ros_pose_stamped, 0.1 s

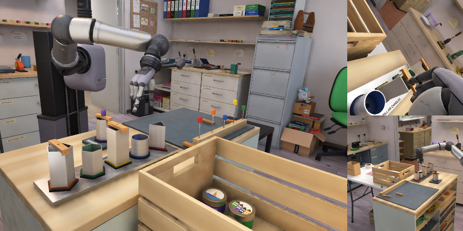R 525 -383 161, 1 -3 -100, -14 -99 3, 57, tips 13 -8 104, 13 87 105, 5 37 63, -8 34 56. Base. Camera 810 -1016 340, -28 92 -28, 95 30 5
pose: {position: {x: 0.5254, y: -0.3828, z: 0.1608}, orientation: {x: 0.997, y: -0.071, z: 0.007, w: 0.017}}
gripper: {position: 0.0569}
thumb: {thumb_x: 0.0125, thumb_y: -0.0079, thumb_z: 0.1039}
index: {index_x: 0.0128, index_y: 0.0866, index_z: 0.1047}
middle: {middle_x: 0.0053, middle_y: 0.0366, middle_z: 0.0627}
ring: {ring_x: -0.0082, ring_y: 0.0340, ring_z: 0.0556}
base: {forward: 0.0000, left: 0.0000, turn_left: 0.000}

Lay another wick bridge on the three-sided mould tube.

pose: {position: {x: 0.5557, y: -0.2956, z: 0.1394}, orientation: {x: 0.998, y: 0.069, z: 0.004, w: 0.011}}
gripper: {position: 0.0571}
thumb: {thumb_x: 0.0126, thumb_y: -0.0078, thumb_z: 0.1040}
index: {index_x: 0.0127, index_y: 0.0866, index_z: 0.1047}
middle: {middle_x: 0.0053, middle_y: 0.0367, middle_z: 0.0627}
ring: {ring_x: -0.0082, ring_y: 0.0340, ring_z: 0.0557}
base: {forward: -0.0001, left: -0.0001, turn_left: 0.000}
